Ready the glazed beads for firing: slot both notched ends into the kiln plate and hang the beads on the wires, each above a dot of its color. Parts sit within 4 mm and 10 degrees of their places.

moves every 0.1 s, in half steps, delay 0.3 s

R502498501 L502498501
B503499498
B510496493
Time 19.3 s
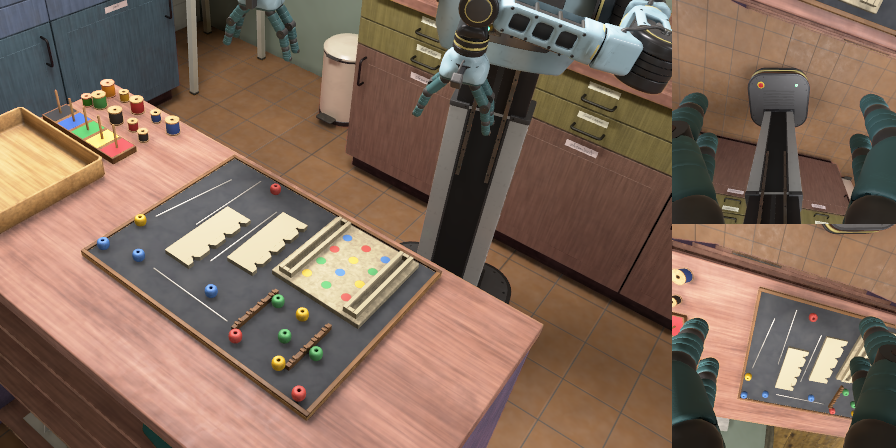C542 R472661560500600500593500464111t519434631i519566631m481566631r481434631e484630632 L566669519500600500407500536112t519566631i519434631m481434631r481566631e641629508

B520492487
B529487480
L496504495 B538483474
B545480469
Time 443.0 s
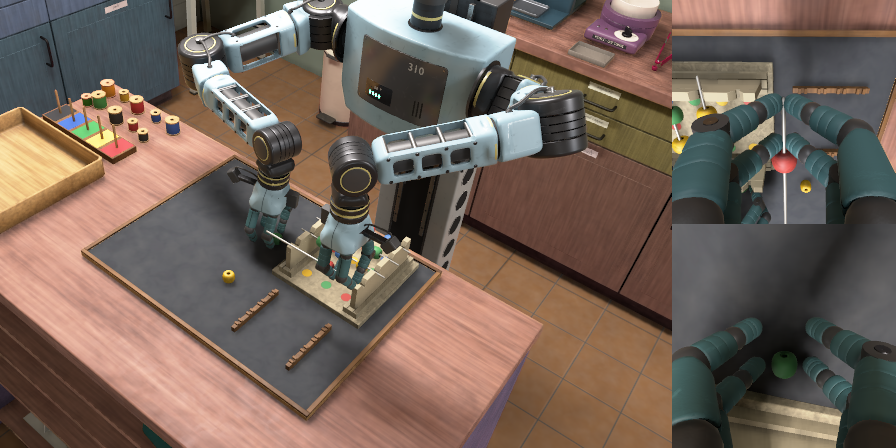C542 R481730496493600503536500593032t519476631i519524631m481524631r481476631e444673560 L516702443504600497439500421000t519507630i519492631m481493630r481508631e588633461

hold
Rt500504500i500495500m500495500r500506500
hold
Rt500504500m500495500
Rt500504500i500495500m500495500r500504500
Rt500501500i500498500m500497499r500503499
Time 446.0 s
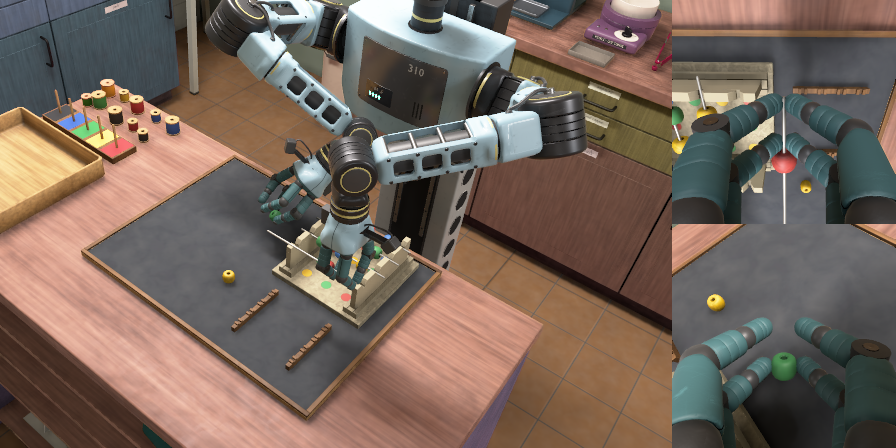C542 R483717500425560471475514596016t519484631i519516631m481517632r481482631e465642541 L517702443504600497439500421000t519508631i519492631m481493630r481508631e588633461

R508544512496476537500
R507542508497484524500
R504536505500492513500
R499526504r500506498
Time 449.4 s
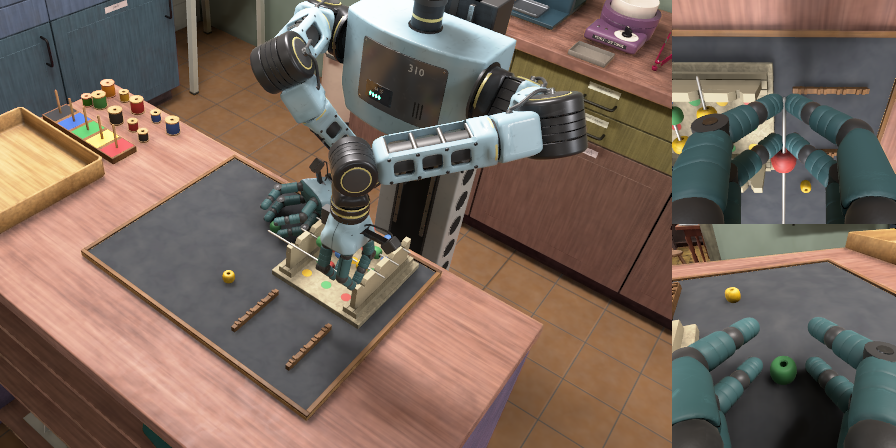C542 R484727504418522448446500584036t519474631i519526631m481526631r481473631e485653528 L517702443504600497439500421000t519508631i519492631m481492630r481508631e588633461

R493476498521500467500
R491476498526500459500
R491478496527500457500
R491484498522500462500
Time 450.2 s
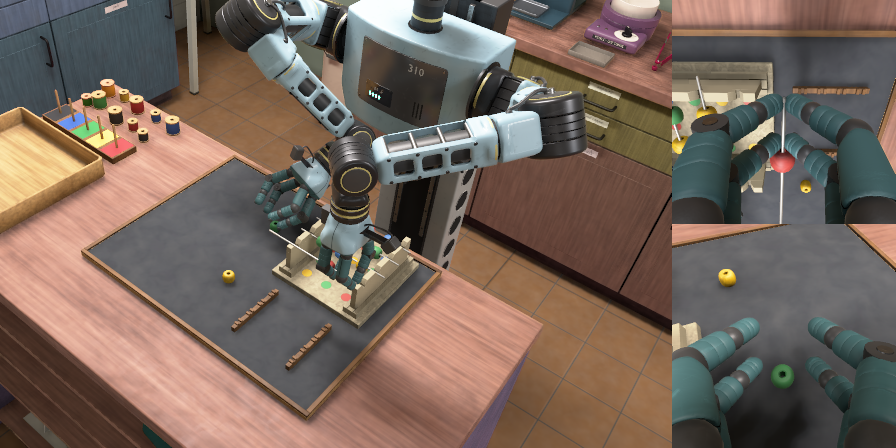C542 R482721503431558456446500584036t519474631i519526631m481526631r481473631e467638542 L516702443504600497439500421000t519508631i519492631m481492631r481507631e588633461

hold
Lm500506497r500496498
hold
R501500502500502500500t500502500i500497500m500497500r500503500
R501500502500508500500t500505499i500492498m500491498r500508498
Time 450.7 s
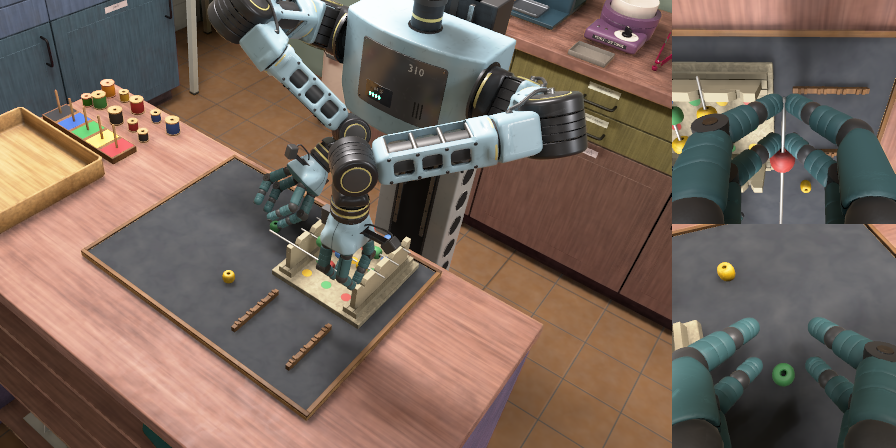C542 R482721502433561458446500584036t519474631i519526631m481526631r481473631e465637544 L517702443504600497439500421000t519508631i519492631m481492631r481507631e588633461

R503500503500514500500t500501500i500498500m500497500r500502500
R503500503500518500500i500501500m500501500
R503500503500520500500i500503501
R503500503500520500500 Li500506498m500504499r500494498
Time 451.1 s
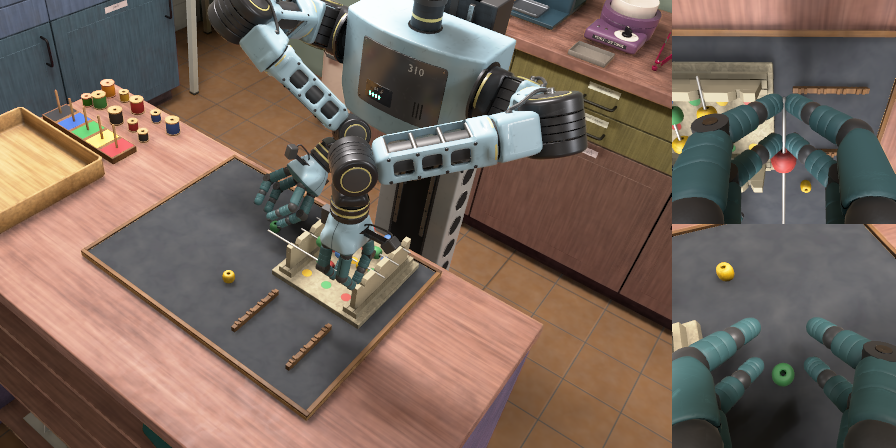C542 R482721502433561459448500585031t519476631i519524631m481524631r481476631e465637543 L517702443504600497439500421000t519508631i519492631m481492630r481508631e588633461

R503500503500518500500
hold
hold
hold
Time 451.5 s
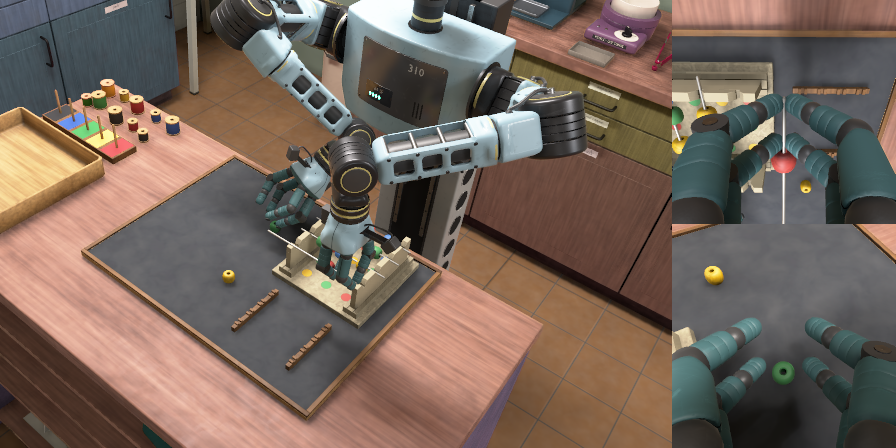C542 R483721503428561467458500591032t519475631i519524631m481524631r481476631e467640541 L517702443504600497439500421000t519508631i519492631m481492631r481508631e588633461

R499508502 Li500507497m500506497r500495498
R499516502
R501526502
R501532502
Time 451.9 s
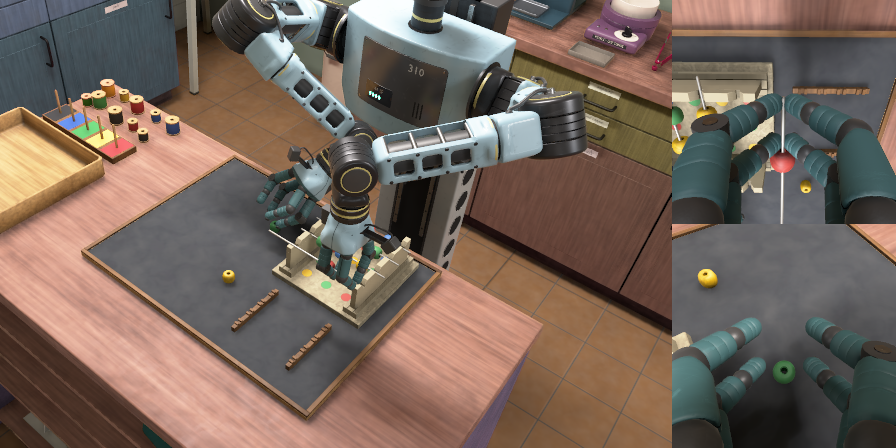C542 R483721503427561470462500592032t519475631i519524631m481524631r481476631e467640540 L517702443504600497439500421000t519507631i519492631m481491631r481507631e588633461

R501528502
R501522502
hold
hold
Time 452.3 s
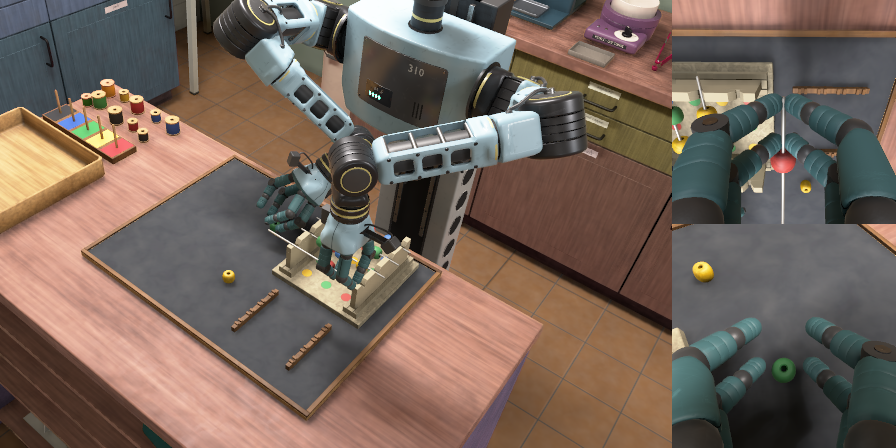C542 R483725503427561470462500592032t519475631i519524631m481524631r481476631e468642539 L517702443504600497439500421000t519507631i519492631m481492631r481507631e588633461

hold
hold
Rt500505500i500495500m500495500r500505500
R501500502500498500500
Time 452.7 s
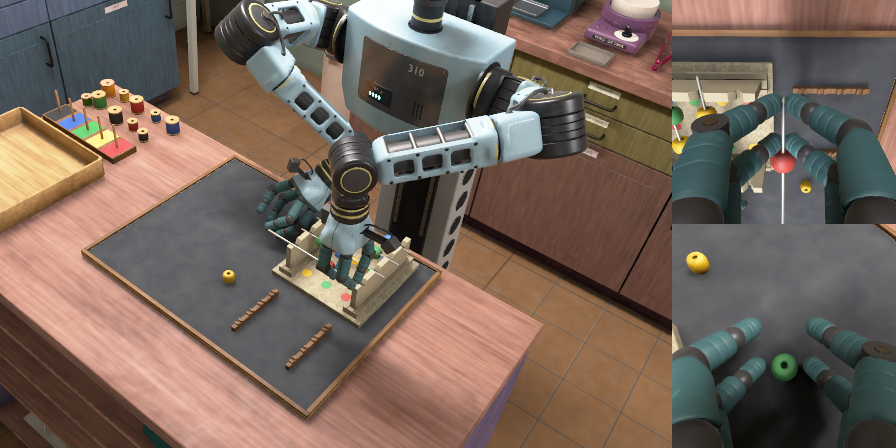C542 R483728503427561470462500592032t519475631i519524631m481524631r481476631e468644538 L517702443504600497439500421000t519507631i519492631m481492631r481507631e588633461

hold
Rt500505500i500495500m500495500r500504500
R499494502t500502499i500497499m500497499r500503499
R499488502499502498500t500505499i500492498m500492498r500508498
R496478499496502493500t500505498i500492497m500491497r500510497
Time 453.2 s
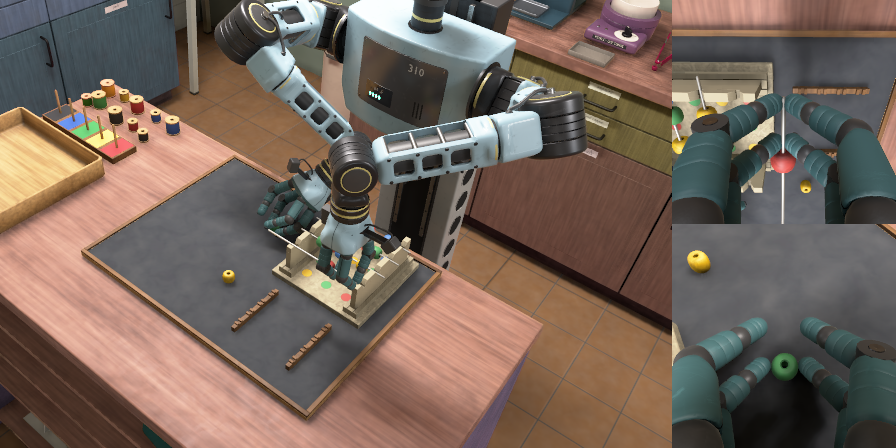C542 R483728503427561469461500592022t519481631i519519631m481519631r481481631e468644538 L517702443504600497439500421000t519507631i519492631m481492631r481507631e588633461

R494472493492504486500t500505499i500492498m500491497
R488466487485504477500m500491497r500509497
R482462480480506468500
R476460474474506455500
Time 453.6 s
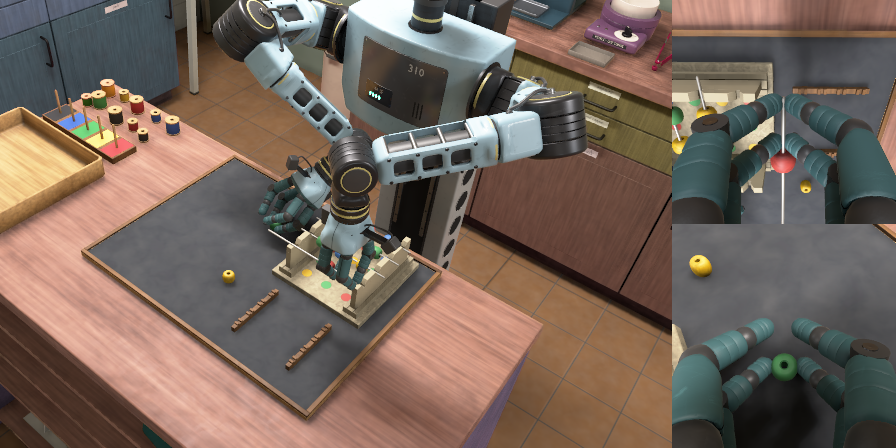C542 R482725502429563469462503592008t519487629i519511629m481517630r481483631e466642540 L517702443504600497439500421000t519507631i519492631m481492631r481507631e588633461

R470462469470508446500t500496502i500507503m500499501r500501501
R466464464466508441500
R466466462464510440500e424512610
R467468460463510438500m500497500e432522610
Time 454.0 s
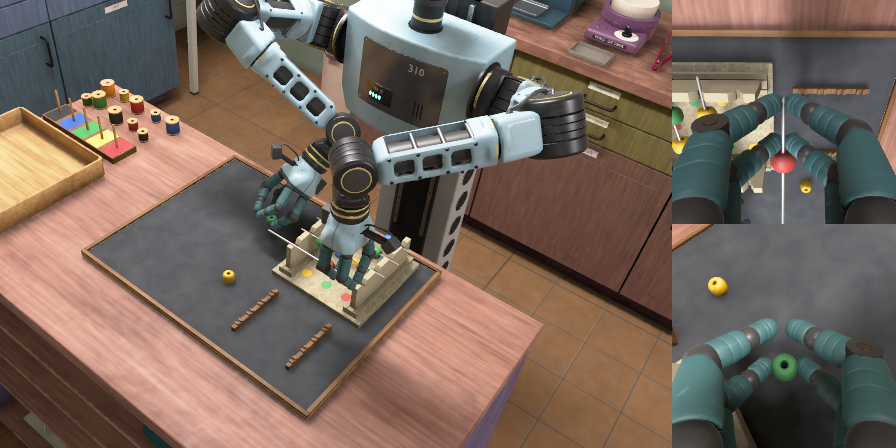C542 R479719498444574463468523592006t519487630i519510629m481518631r481483631e455639552 L517702443504600497439500421000t519507631i519492631m481492631r481507631e588633461

R467468460461510438500e443532604
R469470459463510438500i500501500r500503499e450542598
R472472460463510438500m500497499e459546589
R472474460463510438500m500496499e469550578
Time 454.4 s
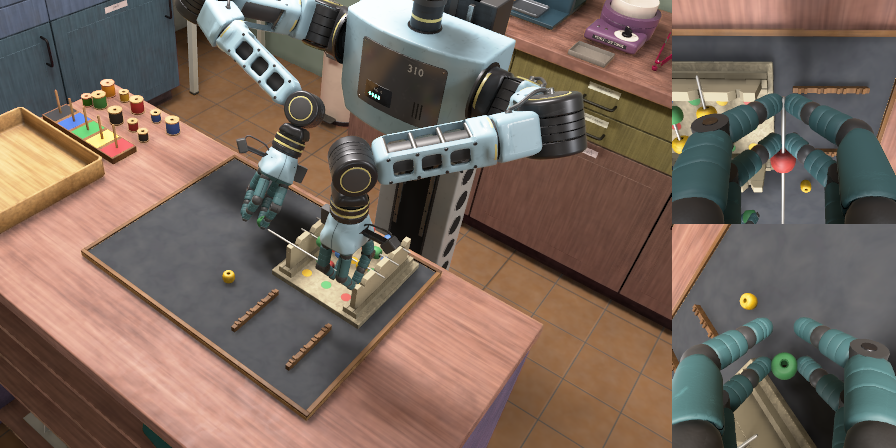C542 R474714490469580449487550586015t519484631i519516631m481518632r481482632e443642570 L516702443504600497439500421000t519507631i519492631m481492631r481507631e588633461

R476476459461510438500r500504499e476546567
R482480459464508440500r500504498e483550549
R491484461467508443500m500496498e487544535
R498488465471506452500
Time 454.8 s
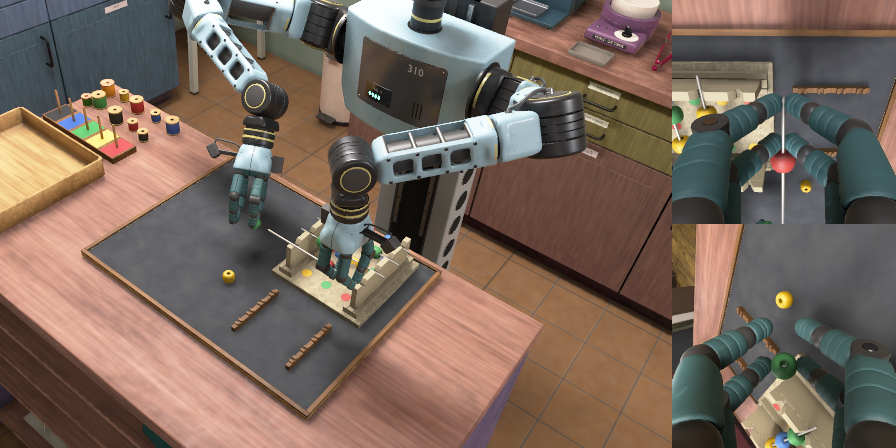C542 R470710484491576435510565575016t519484631i519516631m481518632r481482632e438647581 L516702443504600497439500421000t519507631i519492631m481492631r481507631e588633461

R506494471476506461500m500495498r500505498
R510498478484504473500
R513500486489502483500
R510500493493502490500
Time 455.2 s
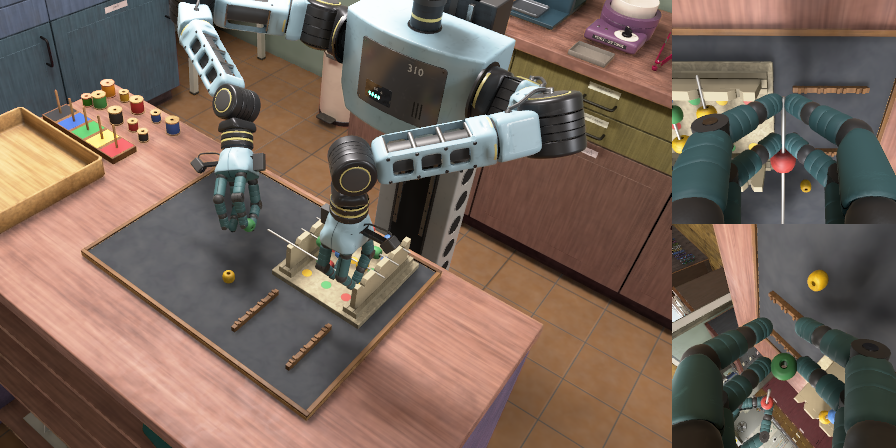C542 R469707477510562423534571561016t519484631i519516631m481517631r481482631e435654588 L516702443504600497439500421000t519507631i519492631m481492631r481507631e588633461

Rr500505499
Rm500495498r500506499
R502498501500500500500
Rm500494498
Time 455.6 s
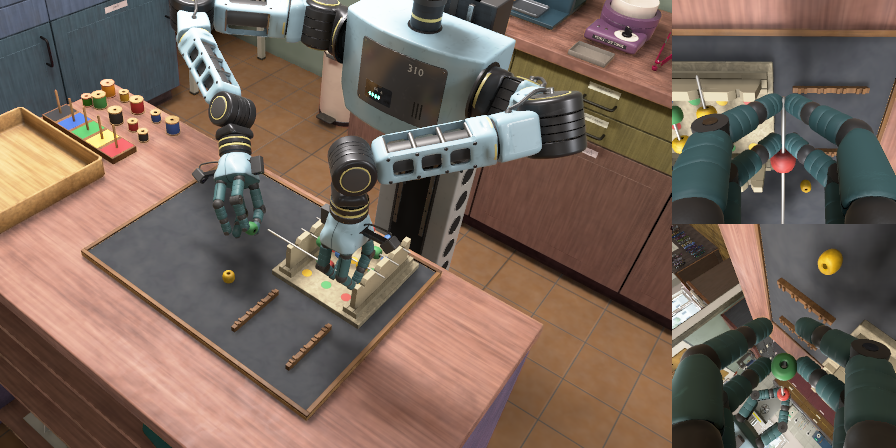C542 R471707474515556418543571556016t519484631i519516631m481517631r481482631e435659588 L516702443504600497439500421000t519507631i519492631m481492631r481507631e588633461

Rr500506498
hold
R503498503r500507498
R506494505
R512488505m500493498
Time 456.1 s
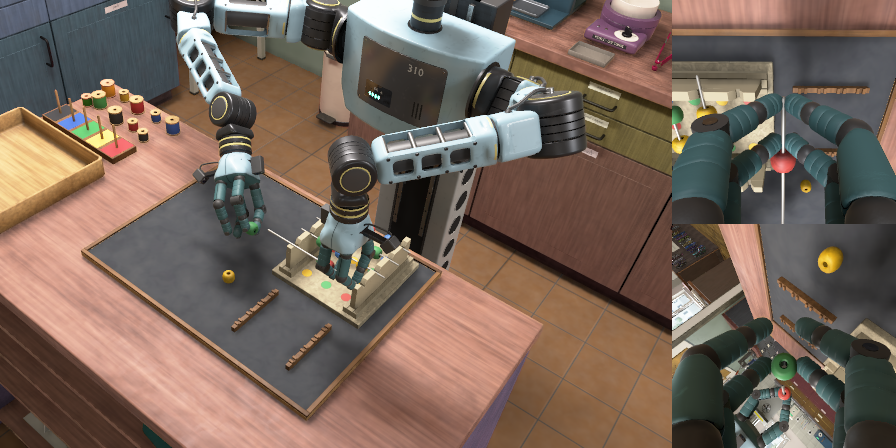C542 R471707474515556418543571556016t519484631i519516631m481517631r481483631e435659588 L516702443504600497439500421000t519507631i519492631m481492631r481507631e588633461

R518484505
R521484502
R524488495r500507497
R524492489
R525496486
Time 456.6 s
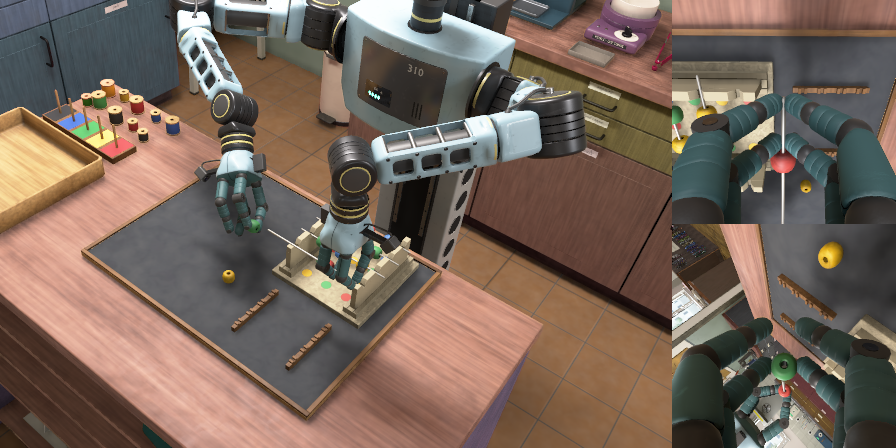C542 R472705475515556418543571556016t519484631i519516631m481517631r481483631e435658588 L516702443504600497439500421000t519507631i519492631m481492631r481507631e588633461

R530498481m500492498e504498465
R537500477r500508498e507496458
R547500468
R557500460m500492498
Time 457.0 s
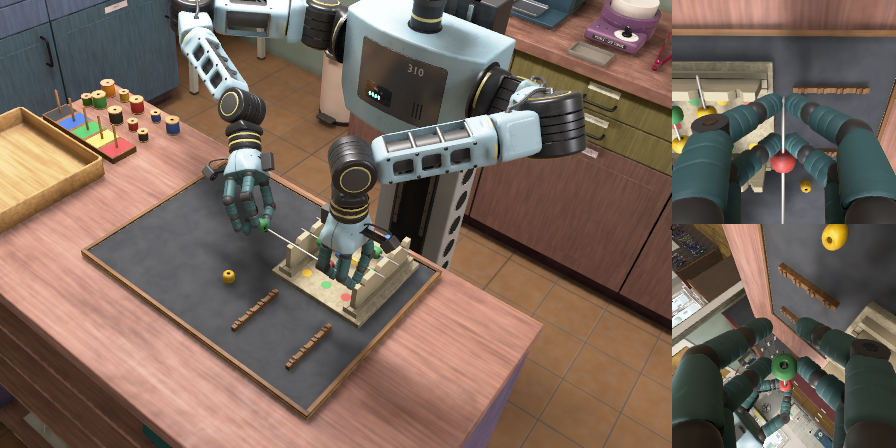C542 R476704473515556418543571556016t519484631i519516631m481517631r481483631e435659585 L516702443504600497439500421000t519507631i519492631m481492631r481507631e588633461

R564498454
R567498451
R564498454e528506425
R559500460
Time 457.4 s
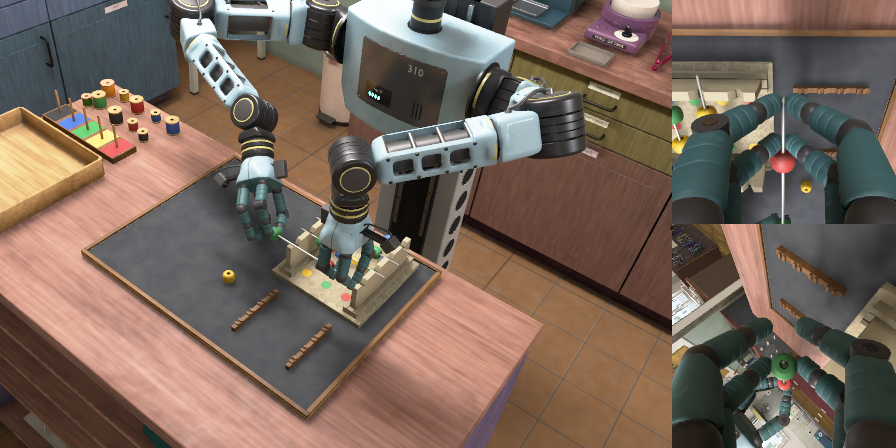C542 R482704468515556419543570556016t519484631i519516631m481517631r481483631e437659578 L516702443504600497439500421000t519507631i519492631m481492631r481507631e588634461

R549498467m500491498r500509497
R533498478
R519498488m500491497
hold
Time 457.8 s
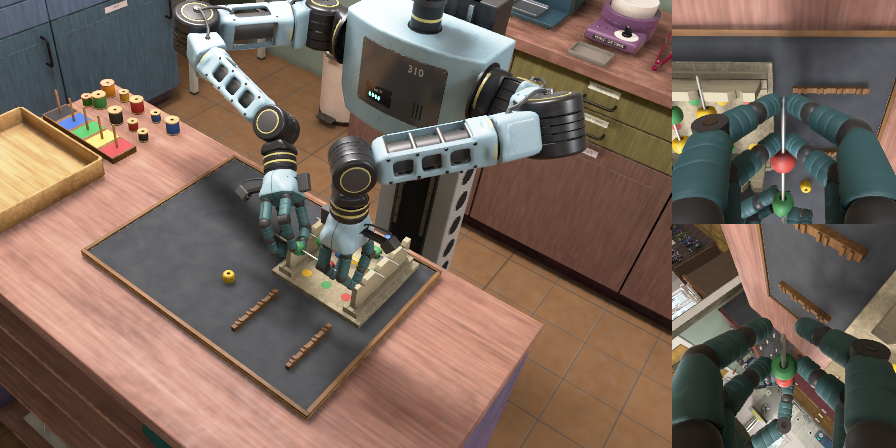C542 R493704460515556419543571556016t519484631i519516631m481517631r481483631e441660566 L516702443504600497439500421000t519507631i519492631m481492631r481507631e588633461

hold
hold
Rt500494500i500506500m500497497r500504497
Rt500492500i500508500m500501497r500500497
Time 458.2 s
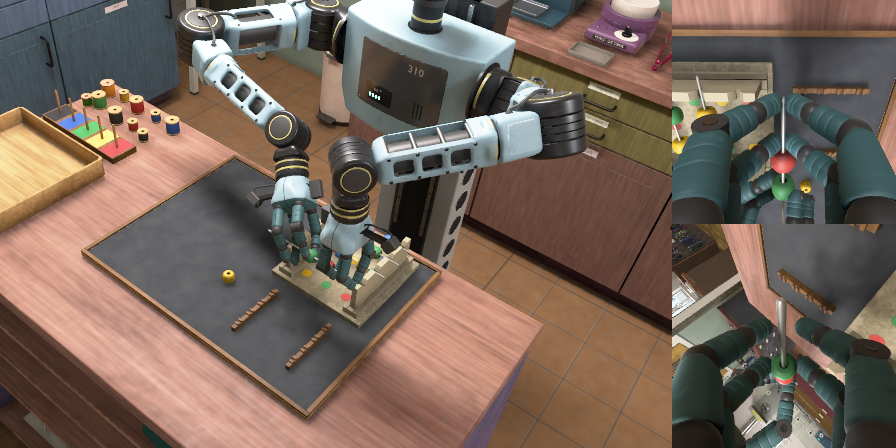C542 R498704456515556418543571556016t519484631i519516631m481517632r481483631e443661561 L516702443504600497439500421000t519507631i519492631m481492631r481507631e588633461

Rt500493500m500502498r500499498
Rm500503499r500498499
Rr500497500
Rm500504501r500495501
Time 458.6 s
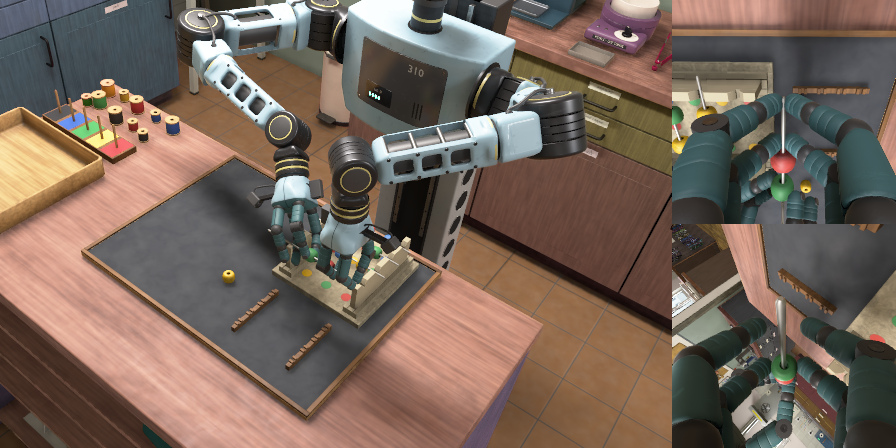C542 R497704456515556418543571556027t519478631i519522631m481518630r481482630e443661561 L517702443504600497439500421000t519507631i519492631m481492631r481507631e588633461

Rm500504501
R501498504r500496501 Li500508497m500505499
R500496506m500502501r500498501
R498492515
R495486524501498502500
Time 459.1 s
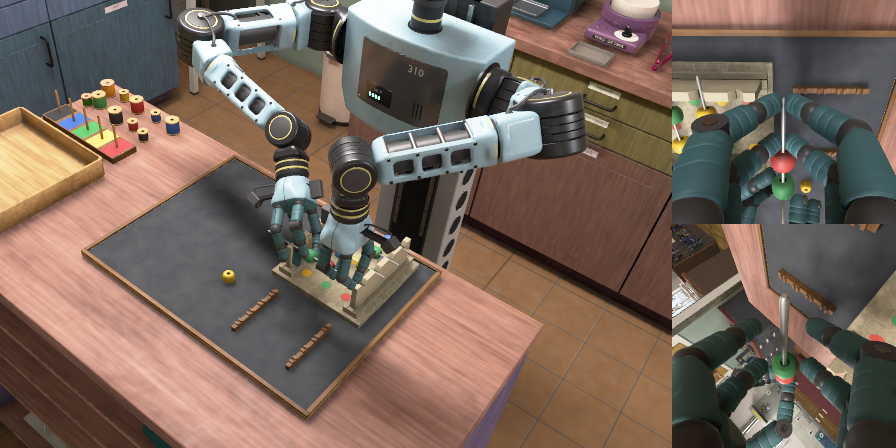C542 R497704456515556418543571556032t519476631i519524631m481523630r481477630e443661561 L516702443504600497439500421000t519507631i519492631m481492631r481507631e588633461

R485478540502498506500
R472472554503496510500e481466549
R456470569504494513500e475460572
R443468577506492519500e475456586
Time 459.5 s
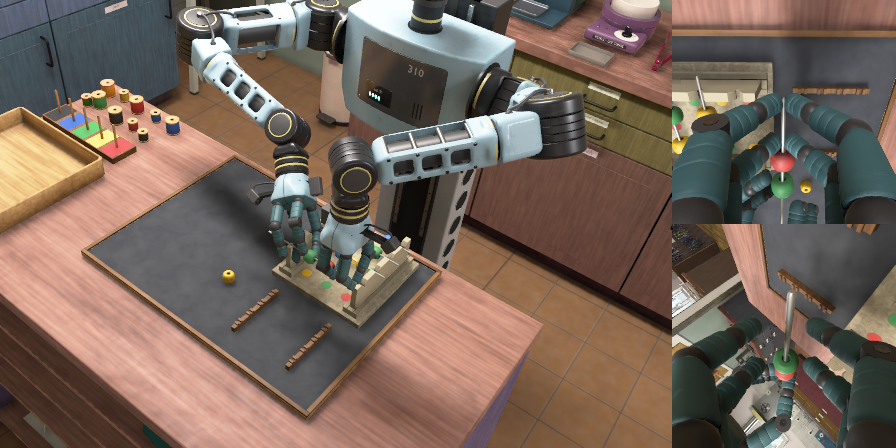C542 R497703459515556419543571556032t519476631i519524631m481524631r481476631e442659564 L516702443504600497439500421000t519507631i519492631m481492631r481507631e588633461

R432470582507490525500e480460594
R428476580509488531500e485466592
R431484564511484538500e492468573
R438496545513482544500e501470546
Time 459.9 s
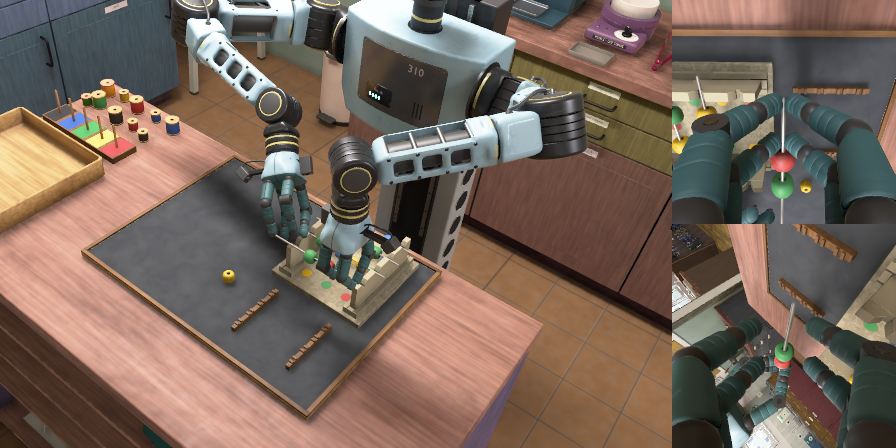C542 R489698470512559420534573559032t519476631i519524631m481524631r481476631e438653577 L516702443504600497439500421000t519507631i519492631m481492631r481507631e588633461

R449508519516478554500 Lt500496499i500507497m500506497
R458520498517476559500
R465528481519476563500
R471534473517476566500
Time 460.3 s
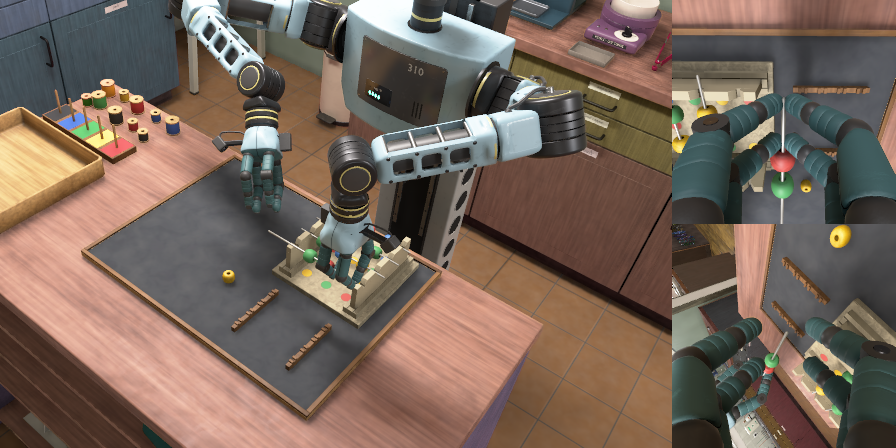C542 R479696479507564424516575565032t519476631i519524631m481524631r481476631e437649587 L516702443504600497439500421000t519507631i519492631m481492631r481507631e588633461

R476536469517474566500e523474431
R478536469517474566500e529474427
R480538468518474568500
R481540470518474568500
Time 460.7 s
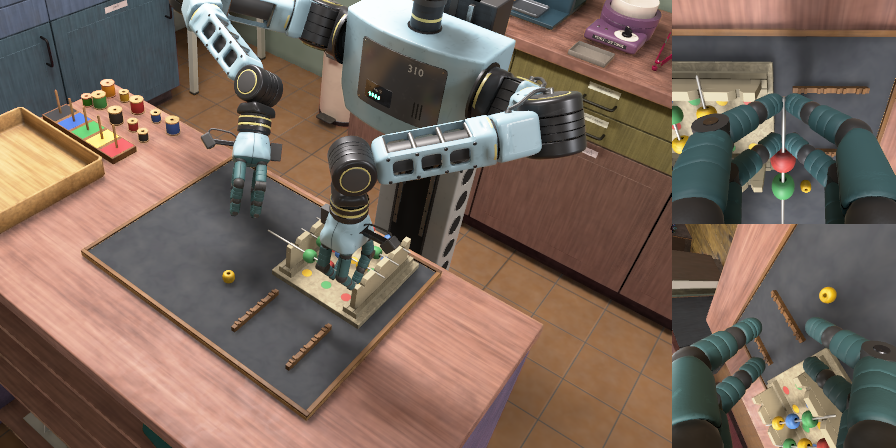C542 R471701477491572431476565572032t519476631i519524631m481524631r481476631e440644578 L516702443504600497439500421000t519508631i519492631m481492631r481507631e588634461

R483542470517474566500
R483544472517476564500
R489546476515478558500
R492548481513480552500e538506437
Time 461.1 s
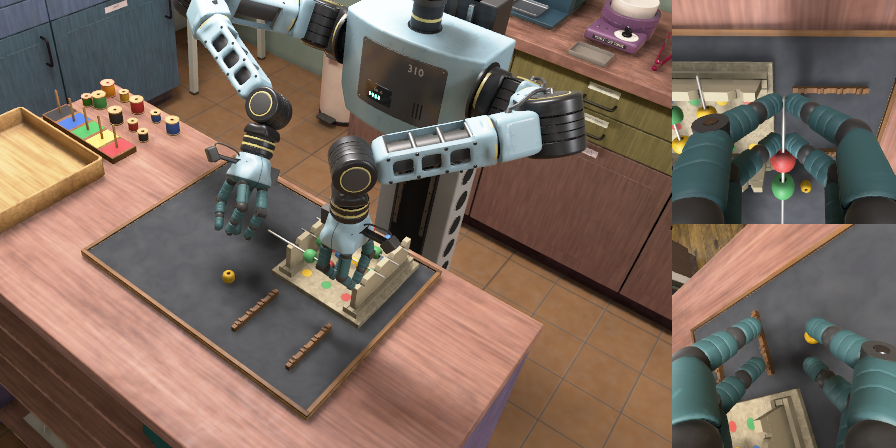C542 R467708471473572436444542571032t519476631i519524631m481524631r481476631e445641566 L516702443504600497439500421000t519508631i519492631m481492631r481507631e588633461

R496544487510482543500e534508446
R498538492508486535500
R501530498505490524500
R502522499503494516500
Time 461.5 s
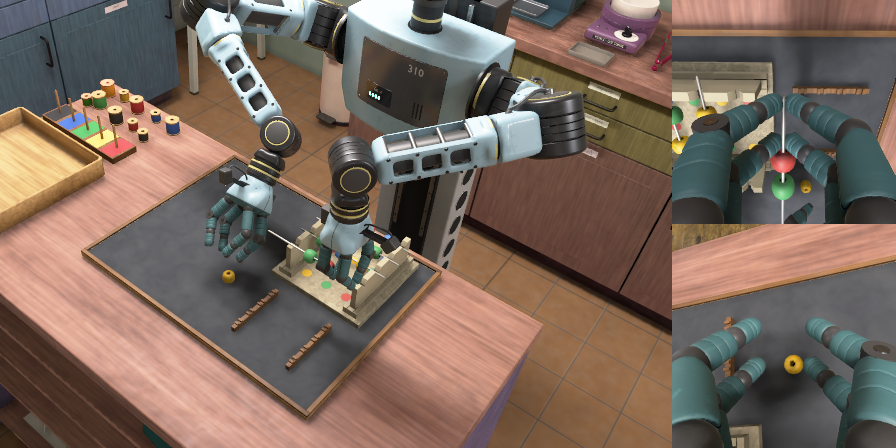C542 R464715467459567438427516566032t519476631i519524631m481524631r481476631e449641558 L516702443504600497439500421000t519508631i519492631m481492631r481507631e588633461

R501514502
hold
hold
hold
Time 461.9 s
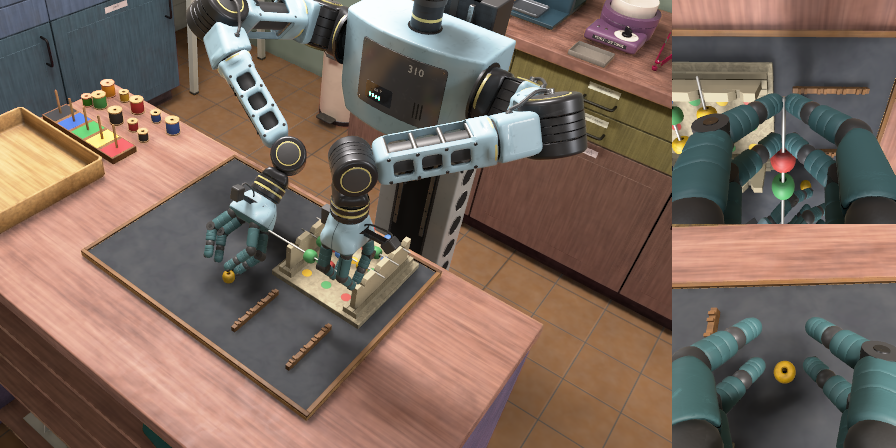C542 R464721466452562437421500561032t519476631i519524631m481524631r481476631e454643551 L517702443504600497439500421000t519508631i519492631m481492631r481507631e588633461

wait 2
R501506502
R501514502
R501524502
R501530502
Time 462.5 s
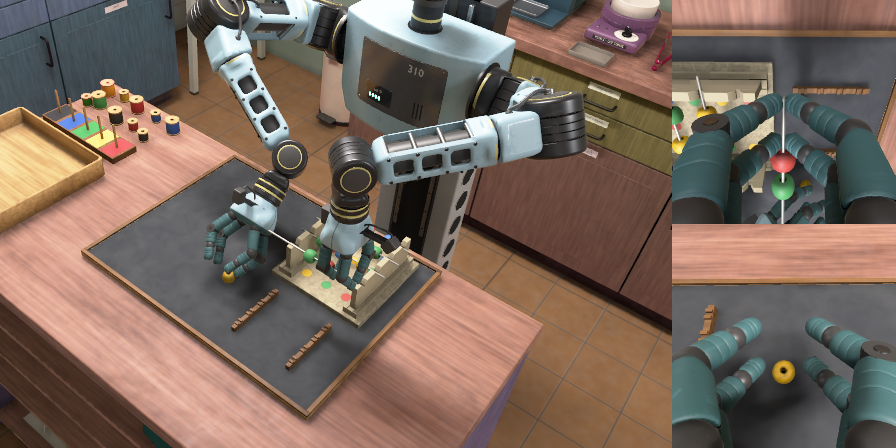C542 R464721466452561437421500561032t519476631i519524631m481524631r481476631e454643551 L517702443504600497439500421000t519508631i519492631m481492631r481507631e588633461

R501528502
R501522504
hold
hold
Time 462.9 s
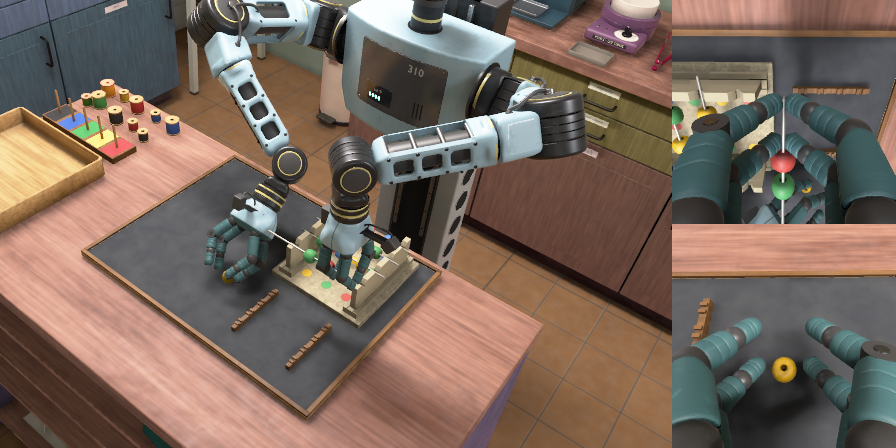C542 R464726466452561437421500561032t519476631i519524631m481524631r481476631e454646550 L517702443504600497439500421000t519508631i519492631m481492631r481507631e588633461

hold
hold
hold
hold
R502498501
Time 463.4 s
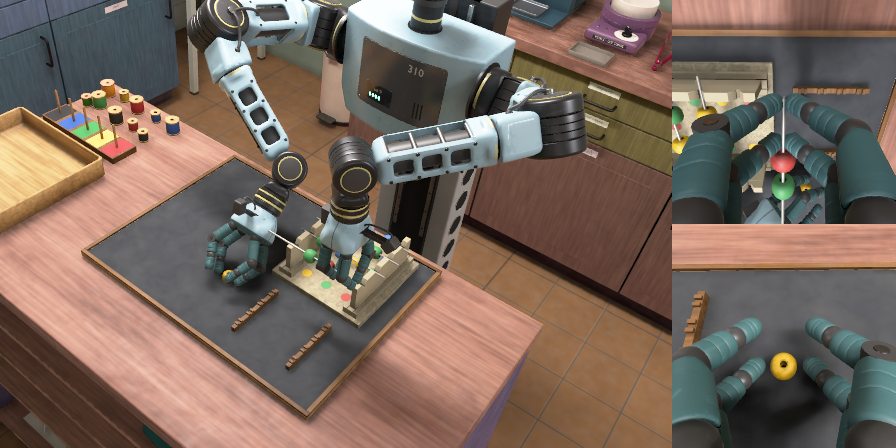C542 R464728466452561437421500561032t519476631i519524631m481524631r481476631e454647549 L517702443504600497439500421000t519508631i519492631m481492631r481507631e588633461

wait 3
Rt500505500i500495500m500495500r500505500
R499500502500498500500
Rt500505500i500495500m500495500r500505500
R499498502t500504500i500495500m500495500r500505500
R501492502t500503499i500495499m500495499r500504499
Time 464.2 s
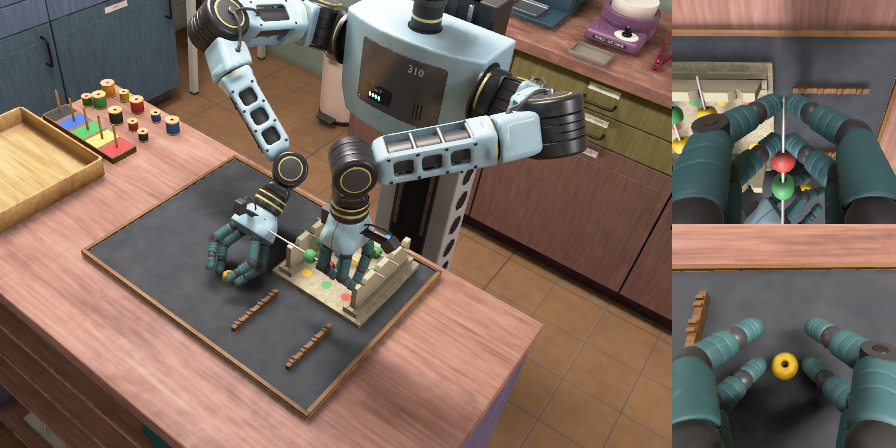C542 R464728466452561437420500561025t519479631i519521631m481521631r481479631e454647549 L517702443504600497439500421000t519508631i519492631m481492631r481507631e588633461

R501486502499502498500t500502500i500498500m500497500r500502500
R501478504498506492500t500503499i500496499m500495499r500504499
R500470506495508485500t500505498i500492497m500490497r500509497
R498464509492512473500t500500501i500501500m500498500r500502500
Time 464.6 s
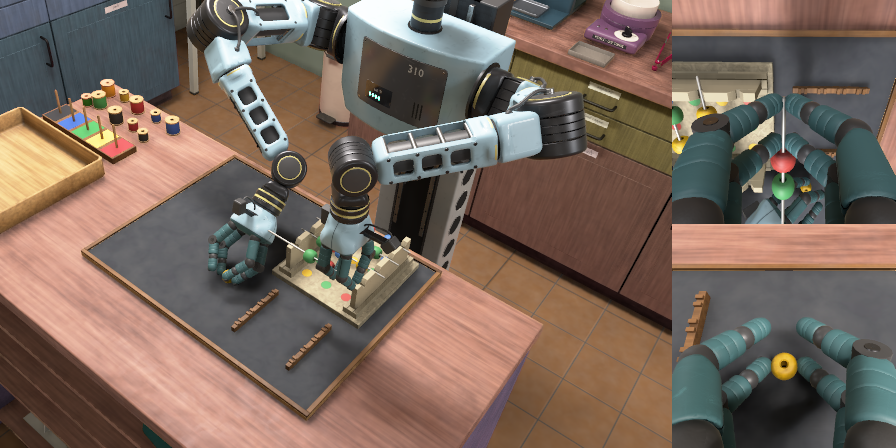C542 R464727466453562437420500560017t519483631i519516631m481518631r481482631e453647550 L516702443504600497439500421000t519508631i519492631m481492631r481507631e588633461

R499460511489516462500t500498501i500503501r500502500e471486544
R498460515487520448500e464492554
R499462517484524438500i500502501m500498499r500503500e462496561
R499466519482526432500e458508569
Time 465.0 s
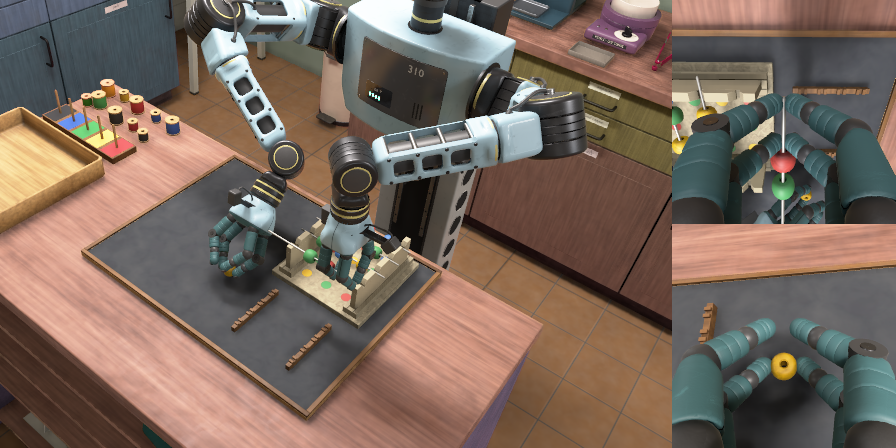C542 R464722467457565438425513565013t519485631i519514630m481518632r481482631e450645554 L517702443504600497439500421000t519508631i519492631m481492631r481507631e588633461

R497468520480528433500m500497499r500503499
R499470519480528431500r500504499
R502472520482526430500m500496499
R504472520482526430500
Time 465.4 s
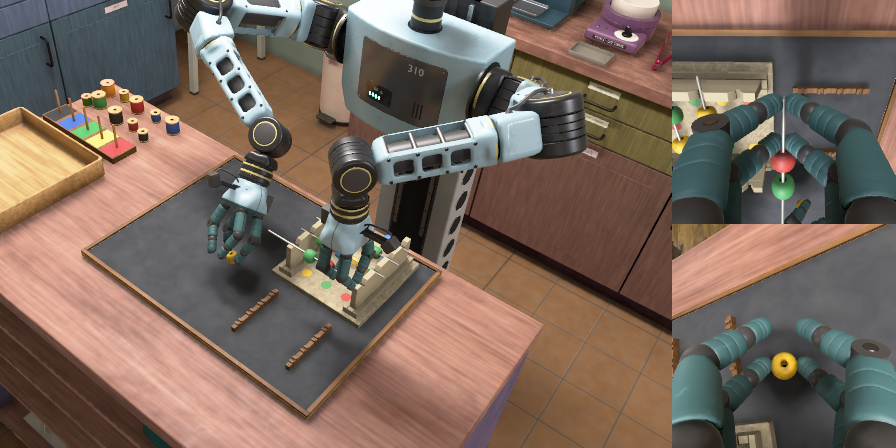C542 R464716470473572436446544572016t519483631i519516631m481518632r481482632e444645565 L516702443504600497439500421000t519508631i519492631m481492631r481507631e588633461

R504474520482526430500r500504499e475526566
R504474520482528432500m500495499
R508476521482528432500
R513478515481526435500m500495498
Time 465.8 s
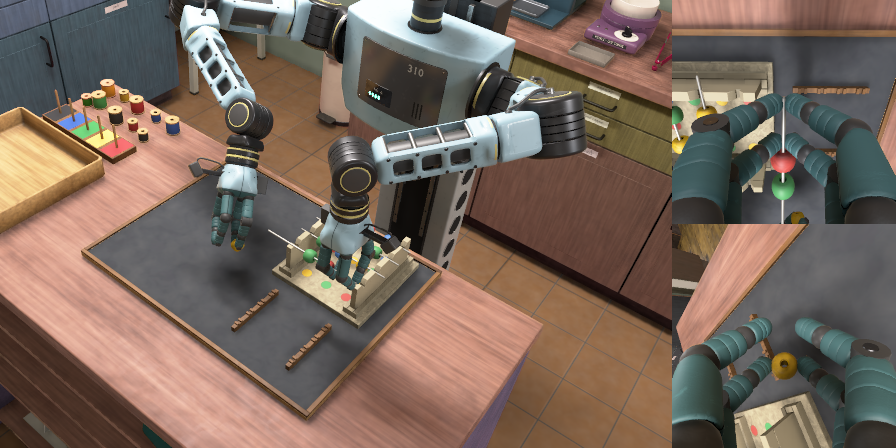C542 R465711473492572431480567572016t519483631i519516631m481518632r481483632e438650577 L516702443504600497439500421000t519508631i519492631m481492631r481507631e588633461

R517482509481524437500r500505498
R520488505484522444500m500495498
R521492500486518454500m500494498
R522496496490512467500
